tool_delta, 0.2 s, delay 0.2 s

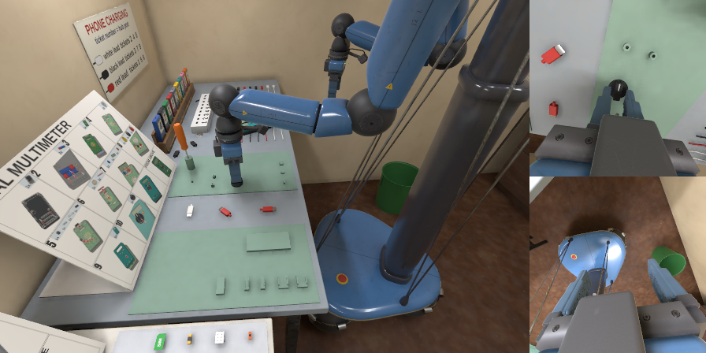R 253 410 975, 0 100 0, 35 0 93, 94. L -103 474 568, 0 100 0, -15 0 99, 23. Base. Camera 509, -3 65 76, 100 4 0

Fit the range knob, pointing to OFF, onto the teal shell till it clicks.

R500500500 L500500515 B500500500
